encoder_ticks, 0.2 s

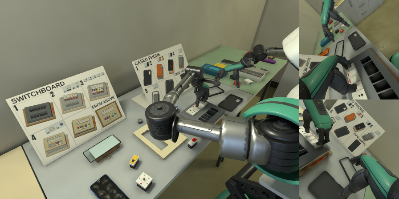R joints 128 84 -115 130 75 -56 31, 469 -248 125, 0 0 -100, 94 34 0, 96, tips 15 -12 123, 21 106 124, 4 106 125, -13 107 122, -28 104 102. L joints 91 32 -82 102 86 -63 -9, 472 -36 84, -3 8 -100, -22 97 9, 54, tips 15 -11 125, 23 -81 125, 6 -80 124, -10 -41 65, -21 -39 59. Torso joints 181. Camera 17 612 633, 67 -47 -58, -59 -81 -2
3501,3007,735,3525,2896,1415,2396,96,15,-12,123,21,106,124,4,106,125,-13,107,122,-28,104,102,3081,2407,1118,3210,3031,1334,1951,54,15,-11,125,23,-81,125,6,-80,124,-10,-41,65,-21,-39,59,181

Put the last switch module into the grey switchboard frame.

3501,3004,735,3522,2898,1416,2395,96,15,-12,123,21,106,124,4,106,125,-13,107,122,-28,104,102,3068,2405,1107,3201,3020,1340,1945,56,15,-11,125,23,-82,125,7,-82,125,-10,-40,65,-21,-39,59,181
